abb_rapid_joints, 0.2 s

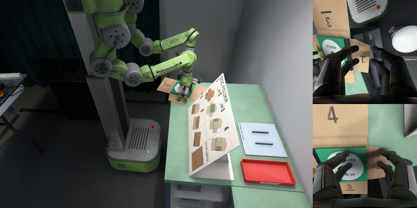R joints -23 -35 77 60 135 128 -96, 403 -60 846, 1 1 -100, -29 -96 -1, 71, tips 18 -44 147, 18 44 147, -18 44 147, -18 -43 146. L joints 6 -21 48 83 132 160 5, 399 147 848, -11 -36 -93, 28 89 -37, 29, tips 18 23 146, 18 -22 147, -18 -22 147, -18 22 147. Torso joints 717. Base. Camera 370 -1000 1677, -11 70 -70, 99 12 -4
T_ROB_R: MoveAbsJ [-22.7,-35.1,77.4,60.5,134.6,128.0,-96.3], vmax, fine, tool0;
T_ROB_R: g_MoveTo 71.4;
T_ROB_R: Set_thumb [18.4,-43.7,146.7];
T_ROB_R: Set_index [18.4,43.7,146.8];
T_ROB_R: Set_middle [-18.4,43.7,146.8];
T_ROB_R: Set_ring [-18.4,-42.6,145.6];
T_ROB_L: MoveAbsJ [6.4,-21.0,48.0,82.8,132.3,159.6,5.2], vmax, fine, tool0;
T_ROB_L: g_MoveTo 29.1;
T_ROB_L: Set_thumb [18.4,22.7,146.3];
T_ROB_L: Set_index [18.4,-22.4,146.6];
T_ROB_L: Set_middle [-18.4,-22.4,146.6];
T_ROB_L: Set_ring [-18.4,22.4,146.7];
Set_torso [716.5];
Set_base [0.0,0.0,0.0];

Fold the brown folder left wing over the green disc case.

T_ROB_R: MoveAbsJ [-22.9,-34.6,76.2,60.1,134.7,127.0,-95.2], vmax, fine, tool0;
T_ROB_R: g_MoveTo 71.7;
T_ROB_R: Set_thumb [18.4,-44.4,146.6];
T_ROB_R: Set_index [18.4,44.0,146.9];
T_ROB_R: Set_middle [-18.4,44.0,146.9];
T_ROB_R: Set_ring [-18.4,-44.0,146.9];
T_ROB_L: MoveAbsJ [6.3,-20.4,47.0,83.1,133.1,159.0,5.9], vmax, fine, tool0;
T_ROB_L: Set_thumb [18.4,22.8,146.3];
T_ROB_L: Set_index [18.4,-22.7,146.7];
T_ROB_L: Set_middle [-18.4,-22.8,146.7];
T_ROB_L: Set_ring [-18.4,22.7,146.8];
